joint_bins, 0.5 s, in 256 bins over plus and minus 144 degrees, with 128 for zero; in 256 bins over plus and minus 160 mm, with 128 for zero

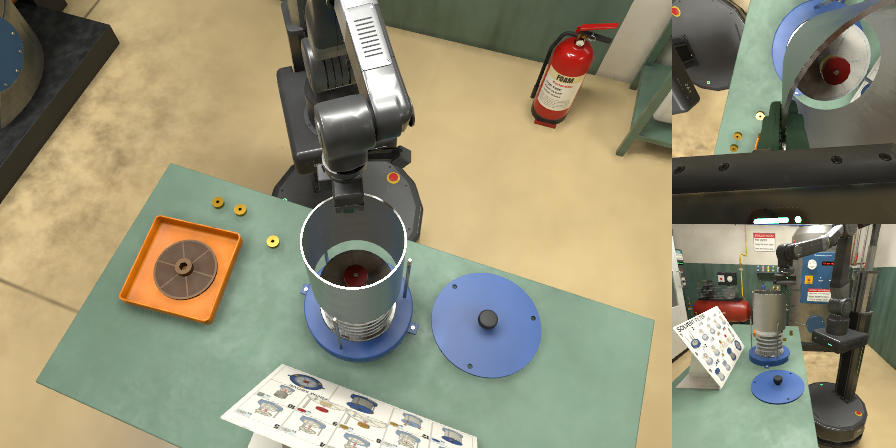R joints -3 14 91 0 75 100, 454 -46 328, 0 0 -100, 99 -12 0, 4. Torso joints 466. Base. Camera 917 -111 1170, -45 4 -89, 20 98 -6

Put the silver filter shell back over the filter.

128 133 135 128 116 128 0 128 128 128 128
